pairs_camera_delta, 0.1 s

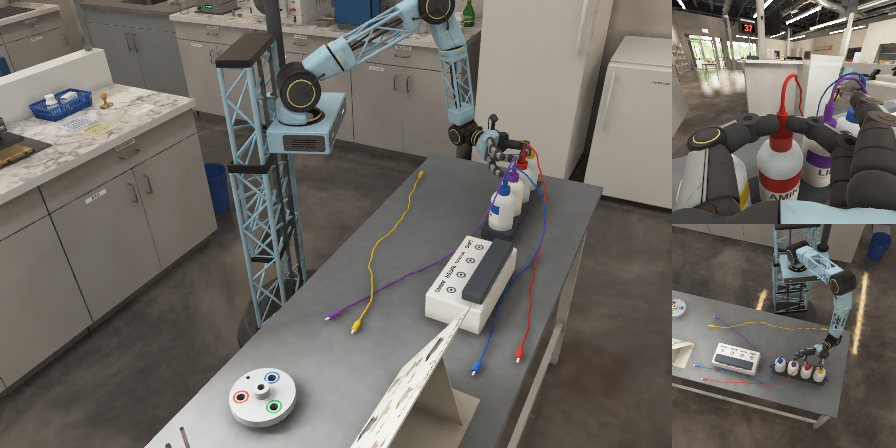R 595 -217 1801, 50 41 -76, -86 33 -39, 6, tips 0 -18 158, 30 95 176, 0 11 162, -30 94 176. Base. Camera 1039, -6 -83 -55

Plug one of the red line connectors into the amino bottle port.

position x=+0 y=+7 z=+4 rotation rx=-0.1 ry=-0.1 rz=+0.2 grip=-6 thumb thumb_x=+0 thumb_y=+24 thumb_z=-18 index index_x=+0 index_y=+0 index_z=+0 middle middle_x=+0 middle_y=-36 middle_z=-30 ring ring_x=+0 ring_y=-1 ring_z=+0 | base forward=+0 left=+0 turn_left=+0.0
